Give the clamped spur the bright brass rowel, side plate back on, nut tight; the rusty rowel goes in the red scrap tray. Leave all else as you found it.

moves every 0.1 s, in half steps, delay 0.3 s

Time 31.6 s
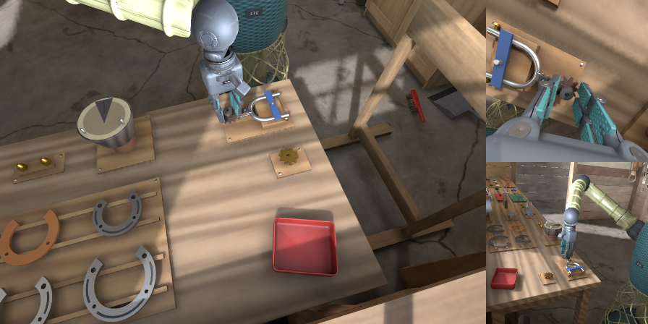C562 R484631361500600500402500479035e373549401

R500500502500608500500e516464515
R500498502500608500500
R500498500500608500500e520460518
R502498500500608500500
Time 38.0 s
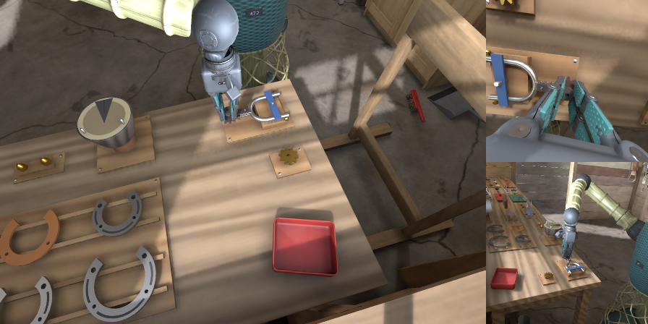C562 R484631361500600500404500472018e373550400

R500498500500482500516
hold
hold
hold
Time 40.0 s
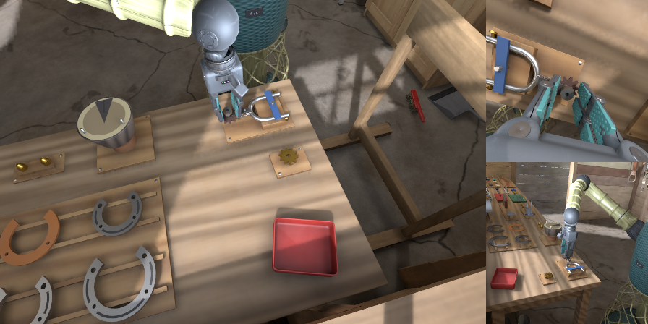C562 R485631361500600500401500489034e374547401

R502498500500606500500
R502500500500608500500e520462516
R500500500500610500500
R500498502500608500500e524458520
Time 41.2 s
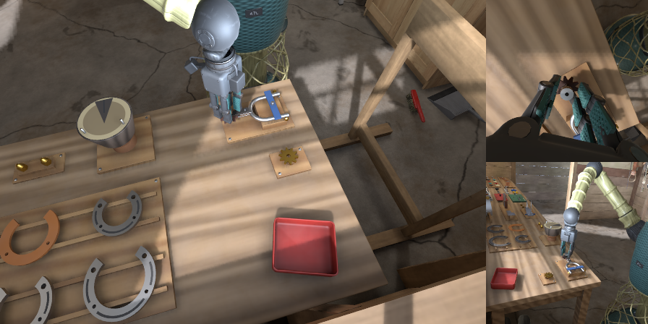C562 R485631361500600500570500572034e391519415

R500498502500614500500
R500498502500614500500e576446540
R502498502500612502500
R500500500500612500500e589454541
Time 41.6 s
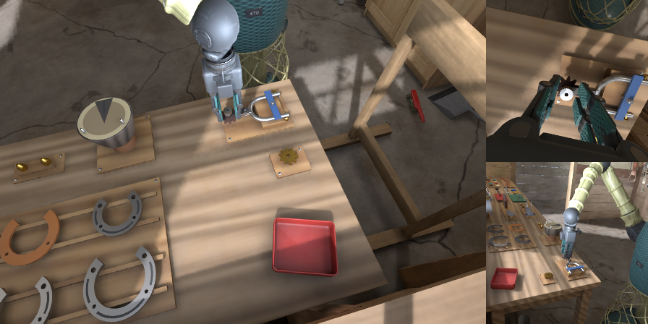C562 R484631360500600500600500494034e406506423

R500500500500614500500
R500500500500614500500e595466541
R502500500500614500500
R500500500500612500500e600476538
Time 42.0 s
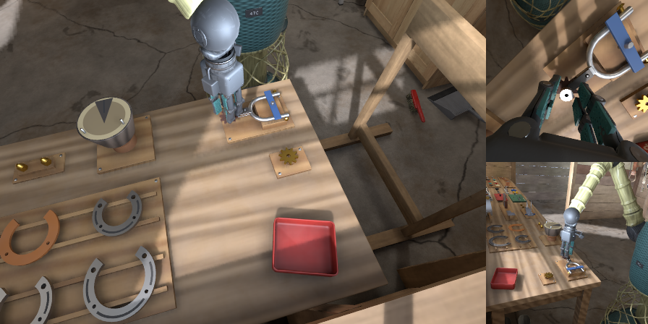C562 R484631361500600500560500420034e425495432

R500498502500612502500
R500500502500614500500e604488536
R502500500500612500500
R500500500502602500500e591502527
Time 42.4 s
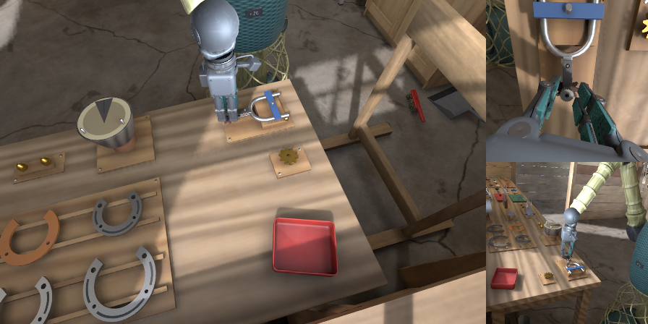C562 R484631360500600500478500402034e448490441

R502500500500560500500
R500500500500518500466
hold
hold
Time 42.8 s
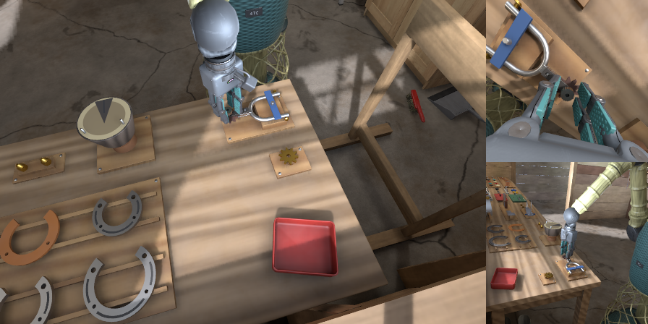C562 R484631361500600500416500446034e465490446

hold
hold
hold
R502498502500452500500
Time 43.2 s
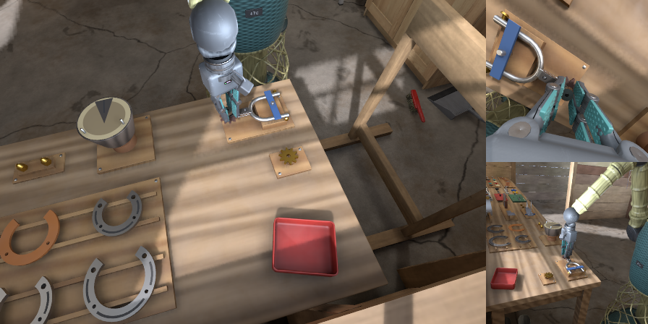C562 R484631360500600500414500449018e465490446

R502498502500404500500e411498473
R502498502500386500500
R502498502500386498500e388510463
R502498502500386498500
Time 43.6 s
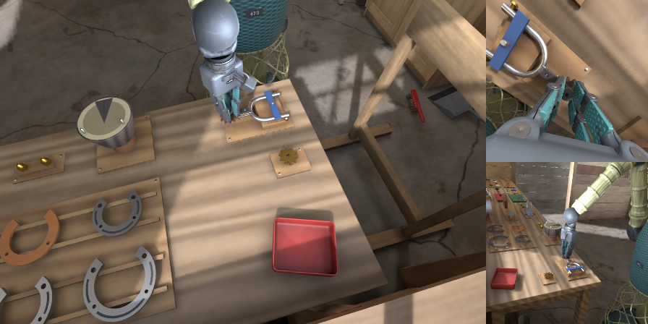C562 R484631360499600500437500422018e457490443

R502498502500384498500e385524457
R502498502502384498500
R502498502502386498500e391538455
R502498502500386498500
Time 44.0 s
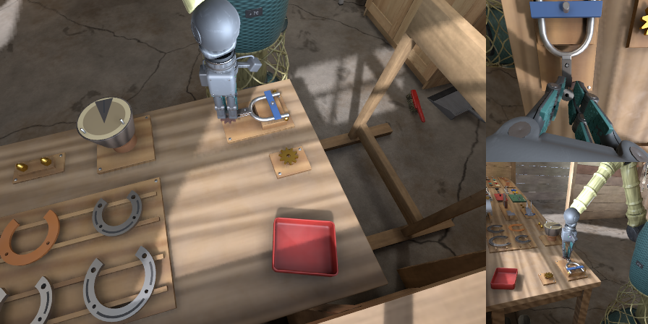C562 R484631360499600500518500402018e435493436

R502498502502386498500e397550454
R502498502502386500500e401558452
R502498502502386498500
R502498502502386498500e419562456
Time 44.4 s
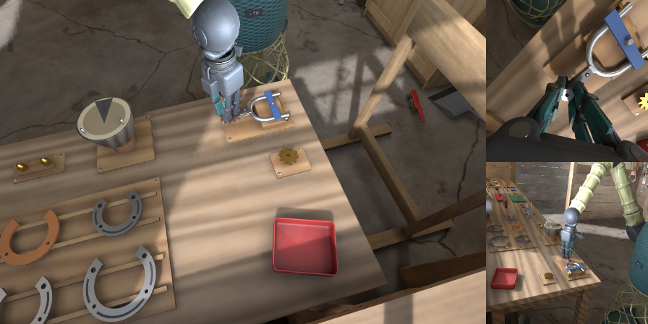C562 R484631360499600500587500450018e413501427

R502498502500386500500
R502498502502386500500e434562460
R502498502502386500500
R502498502502386498500e446562467
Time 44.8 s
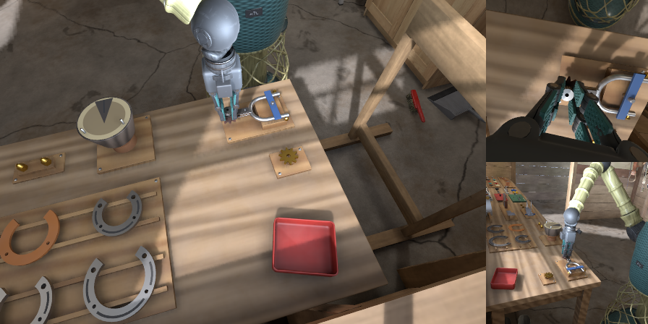C562 R484631360500600499594501533018e397513418

R502498502500388498500e451562469
R502498502500390500500
R502498502502392500500e465552475
R502498502502390500500
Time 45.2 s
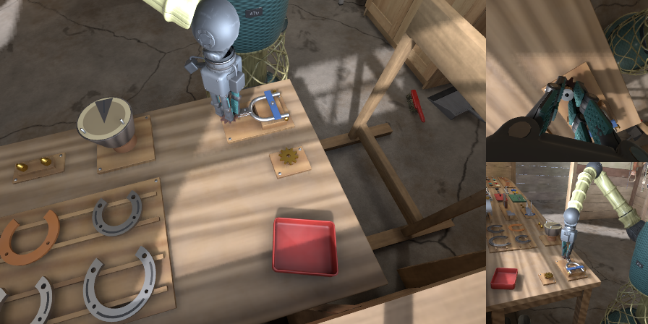C562 R484631360500600499536501593018e385526411

R502498502502390500500e475548476
R502498502500392500500
R502498500502394500500e478542482
R502498500502394500500
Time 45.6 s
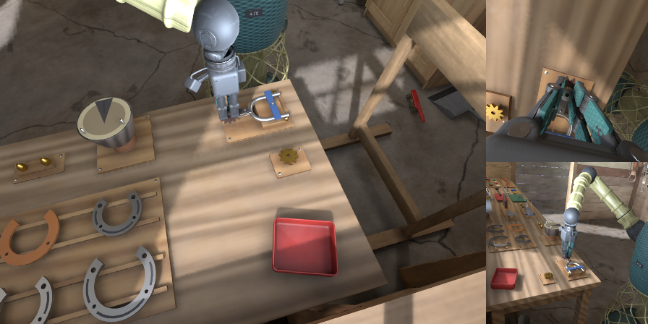C562 R484631360500600500455500590018e379537406

R502498500500394500500e484538484
R502498502500396500500
R502498502500396500500e486534485
R502498502500396500500
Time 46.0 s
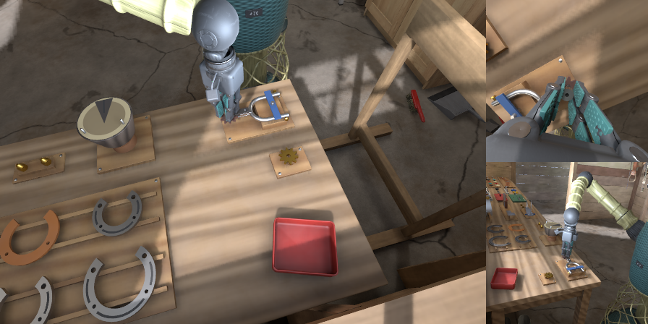C562 R484631361500600500405500530018e375545402

R500500500500396500500e493534487
R502500500500406500500
R500498500500444500500
R502492502
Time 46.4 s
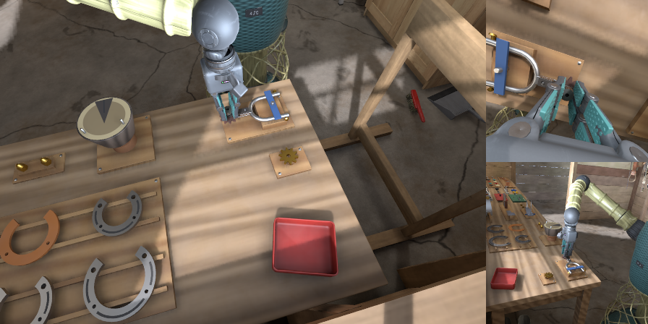C562 R485631361500600500411500454018e372552399

R502490502
R502490500
R500492500
hold
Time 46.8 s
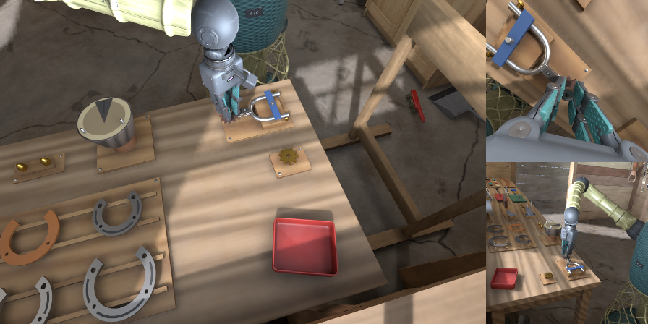C562 R485629361500600500425500434018e372554399

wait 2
R500498500
R498492498500502500500
R485486491500514500500
R470482481500532500500e480500516
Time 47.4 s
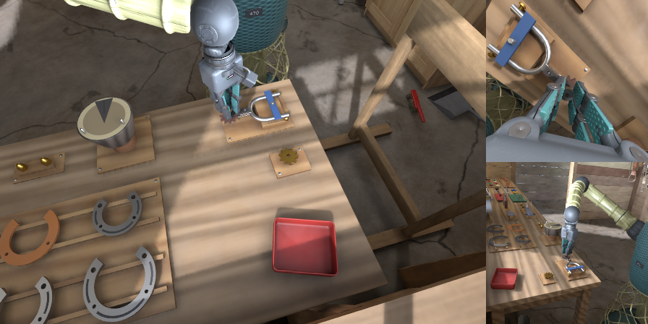C562 R485628361500600500425500434018e372553399

R449488469500556500500e468506521
R436502460500576500500e464506526
R440526464500584500500e470508521
R455548470500584502500e481510512
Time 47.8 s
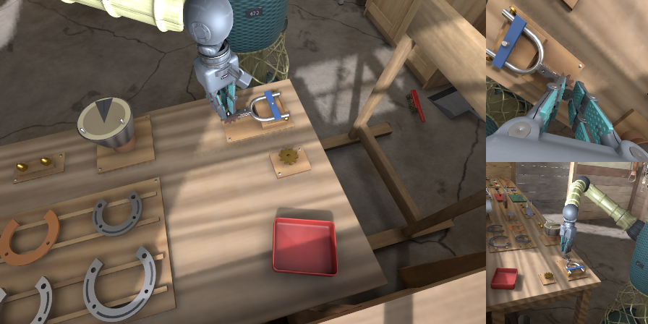C562 R480626358500600500415500448018e367553402

R472566483500574502500e492512501
R487570491500560500500e497512494
R496552498498536500500e501510492
R500532500
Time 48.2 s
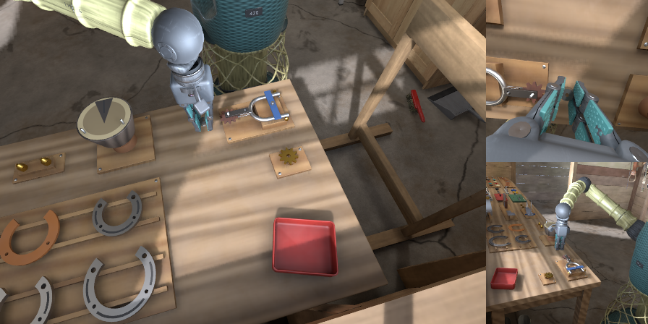C562 R468633350500600500400500507018e363556405

R502516500
R500510502
hold
hold
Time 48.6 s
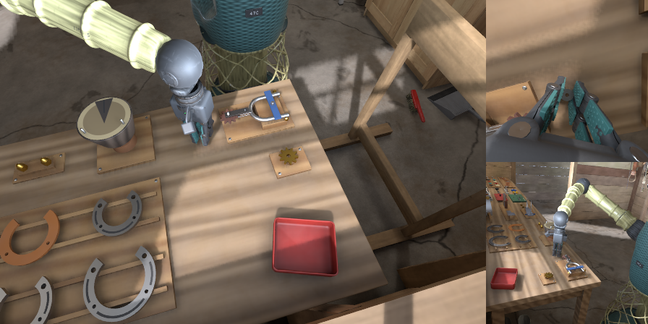C562 R467643350500600500404500529018e363557404

hold
R502500500500500500524
hold
hold
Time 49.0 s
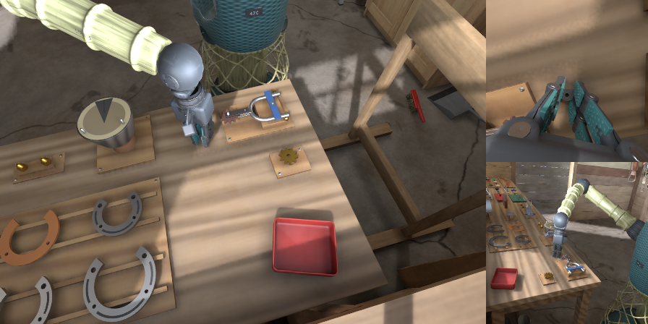C562 R467644350500600500404500529018e363558404

hold
hold
hold
R500486500
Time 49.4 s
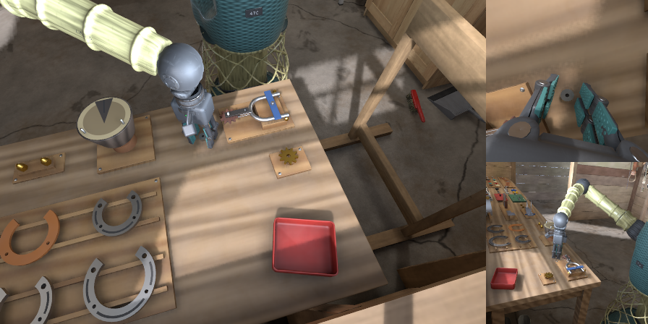C562 R467645350500600500404500529042e363558404

R502470502500504500500
R509440505500528500500
R519420510500554500500e514456517
R540424522500570500500e529448509
R560446532502578500500e546440501
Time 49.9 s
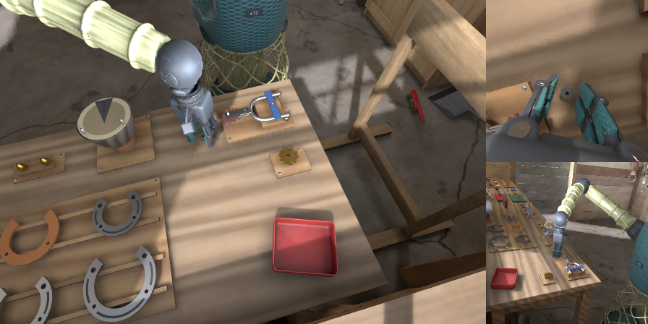C562 R467640350500600500405500533042e363554405

R578472540502584500500e564436496
R585494544500584500500e573440491
R568514537500564500500e563456488
R545524526500540500500e545476487
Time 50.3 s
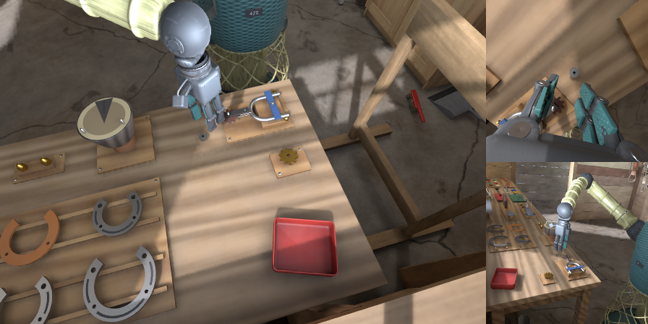C562 R477626355500600500436500577042e373541406

R521530512500520500500
R506530503
R502522500
R500512500
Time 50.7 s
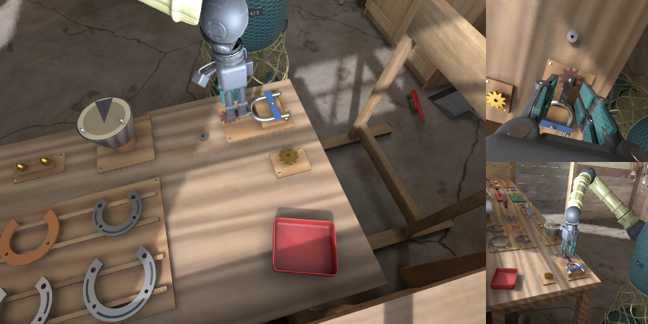C562 R490629362499600500473500596042e384535404

R500506500
R500502500500500498460
R500500500500500500460
R500498502500500500460
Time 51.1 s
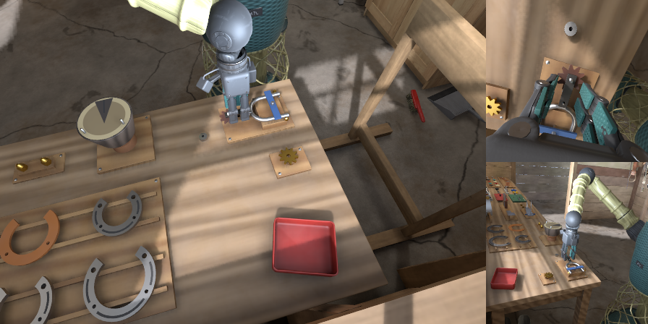C562 R490633362500600500474500597042e384536403

hold
hold
hold
R502492500
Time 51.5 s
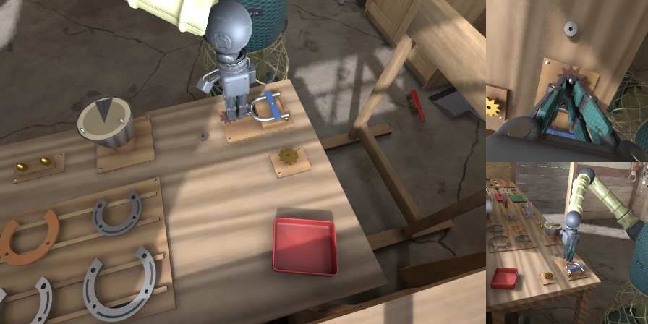C562 R490633362500600500474500597016e384536403

R502484500
R500476500
R498474500
R480474504
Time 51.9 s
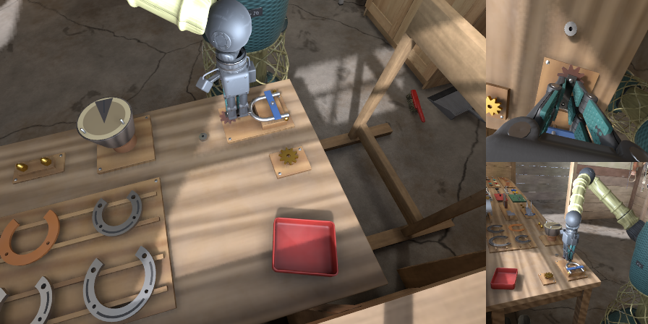C562 R490632362500600500474500597016e384535403

R454474507e452510525
R423482512e423524538
R401498514e409534550
R405524514e416542543
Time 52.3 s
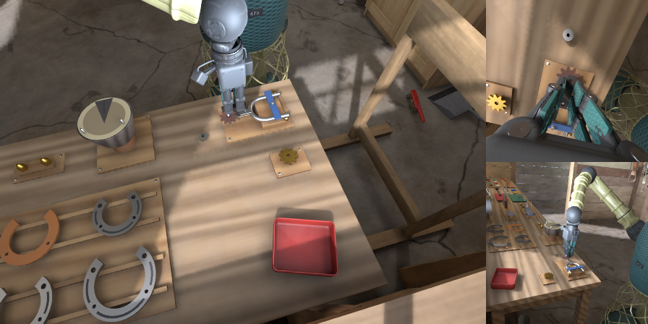C562 R485626363500600499474501597016e378535407

R423548512
R452570507
R476578504
R492560503e497522486
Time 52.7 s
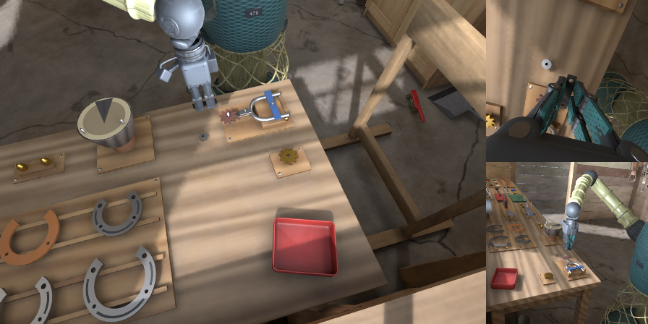C562 R466631366501600500474501597016e360544416

R498534500e497516490
R500516500
R502510502
hold
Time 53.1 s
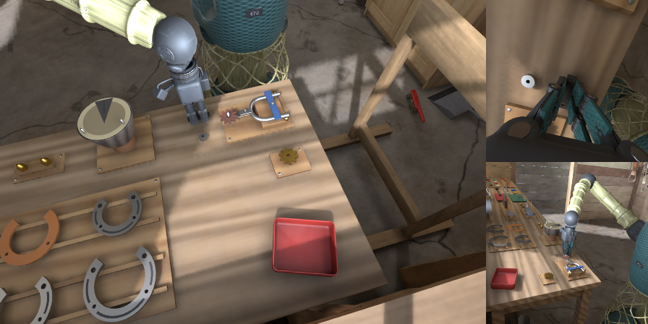C562 R462644366500600500474500597016e358549414

hold
hold
R500502500500500500524
hold
hold
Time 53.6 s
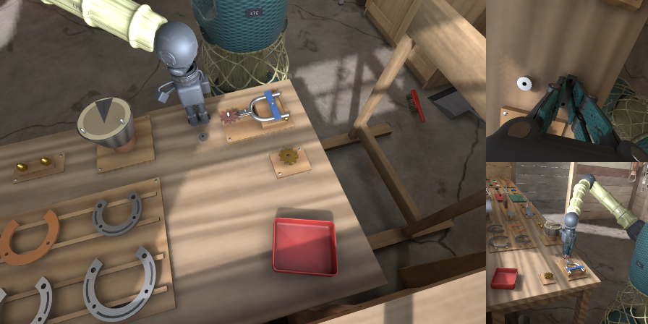C562 R462645366500600500474500597016e358549414

hold
hold
hold
hold
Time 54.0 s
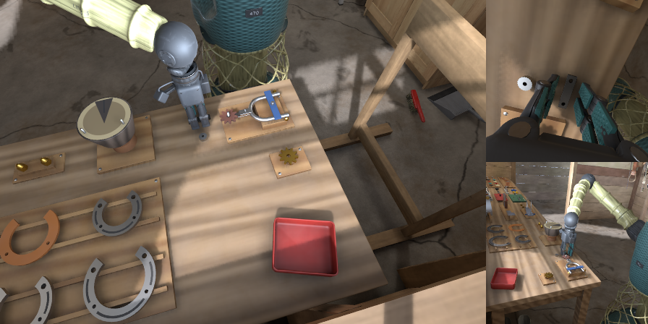C562 R462645366500600500474500597040e358549414

hold
R502488500500500500524
R502470500
R508440499
R516420498e507474513
R535424492e526468499
R553444489e547464483
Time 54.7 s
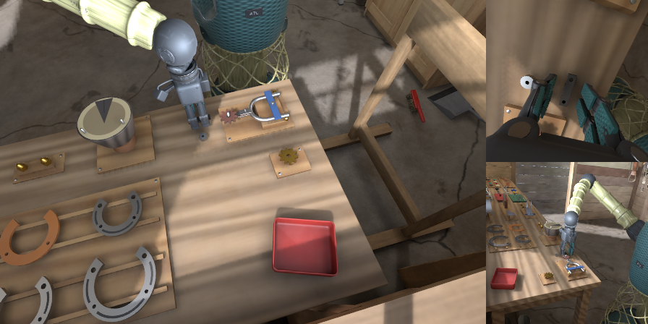C562 R463640366500600500474500597064e359546416

R575472482e567464465
R582496480e578470454
R569518483e566484457
R545532489
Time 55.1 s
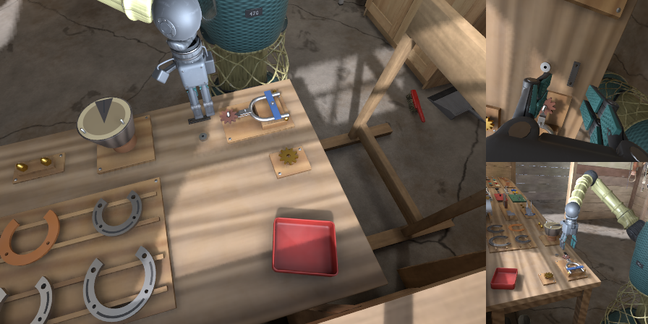C562 R471626364500600500474500597064e368539413

R522540496
R506538497
R500528500
R498514500
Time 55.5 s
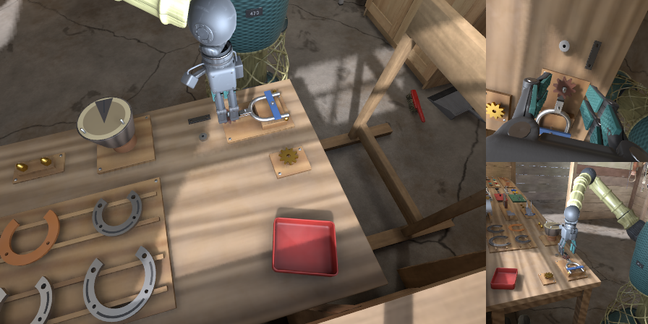C562 R484630361500600500474500597064e379537405

R500504500
hold
hold
hold
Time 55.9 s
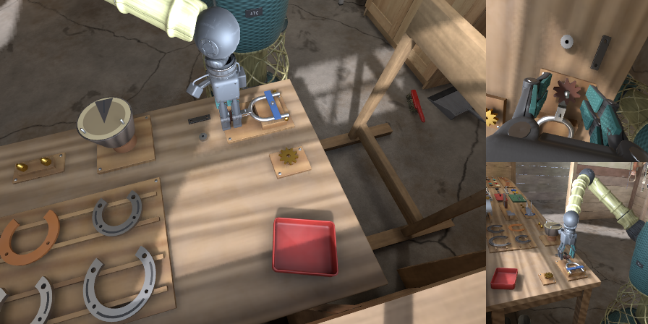C562 R484635361500600500474500597064e379538404

hold
R500500502500500500460
R500500502500500500460
R500500500500500500460
R502500500500500500460
R502500500500500500490
R500500500500500500490
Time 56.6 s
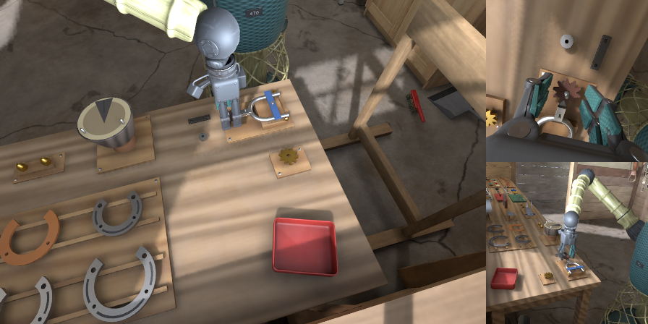C562 R484635361500600500474500597042e379538404

R500500500500500500490
hold
hold
hold
hold
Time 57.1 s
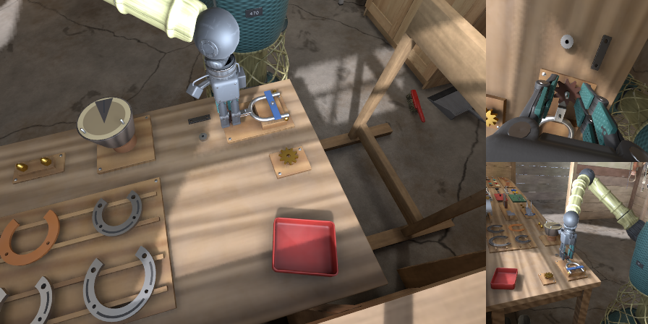C562 R484636361500600500474500597041e379538404

R500490500
R500478502
R502466502e495496509
R504462498
R510464479
R522464456500502500500
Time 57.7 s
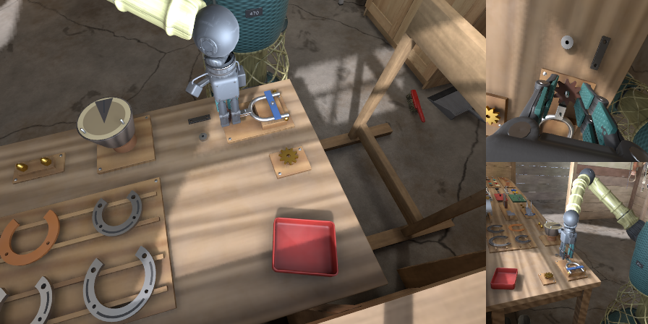C562 R484632361500600500474500597041e379537405

R537474424e551496469
R548484399500504500500e570504453
R555494386500506500500e579510446
R555498386498504500500e583516445
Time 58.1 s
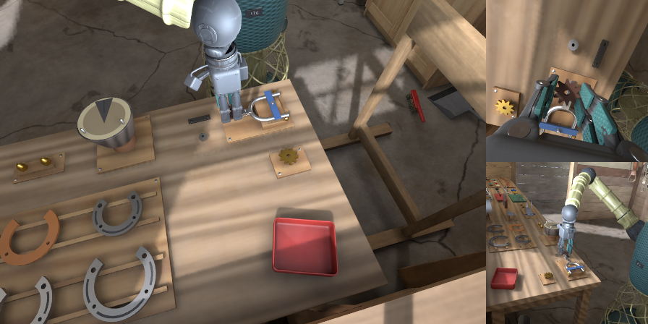C562 R488624354500600500475500597041e385535403

R555498384496504500500e585520447
R555500384498506500500e587524451
R555502384498506498500e592528452
R555500384496506498500e594534454
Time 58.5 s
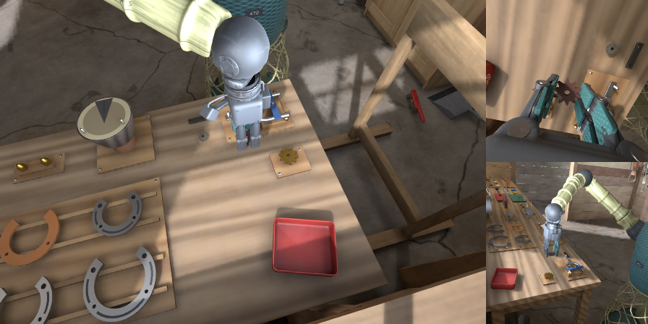C562 R499623329500600501478499598041e403539391

R555500384496506500500e600540454
R555504386498504500500e606548455
R555510388498504500500e610558459
R550518394496504500500e609566465
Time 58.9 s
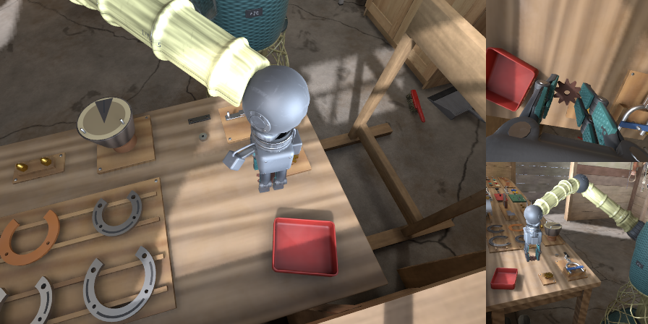C562 R511623304500600501482499598041e424547380

R536532422
R523540451496502500500
R510530477
R503516492
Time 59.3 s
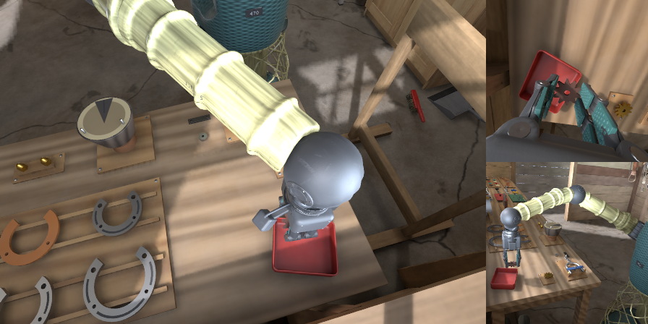C562 R522626280500600501485499599041e447560372

hold
hold
hold
hold
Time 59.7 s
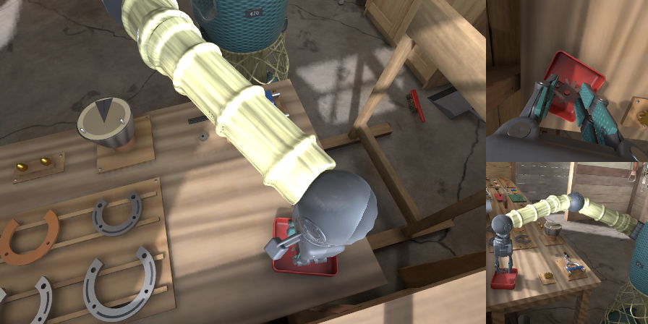C562 R524632276500600500486500599041e450564371

hold
R498500500
hold
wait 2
R504522504
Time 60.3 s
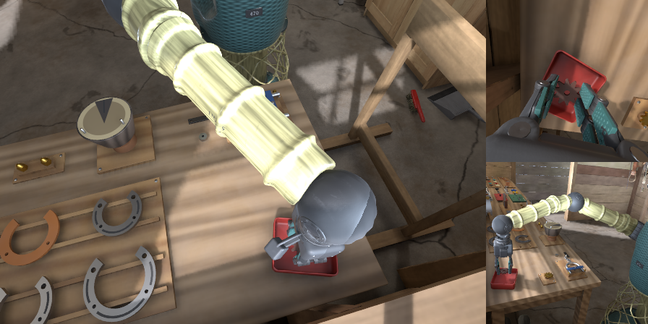C562 R524632276500600500486500599041e450564371

R509546505
R508554503
R504542502
R500526502
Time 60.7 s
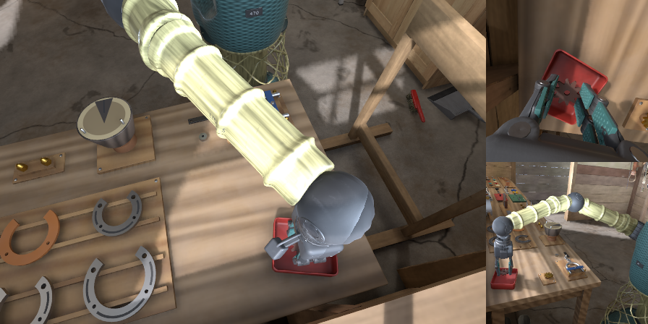C562 R525637276500600500486500599041e450565370

R500512500
R500504500
hold
hold
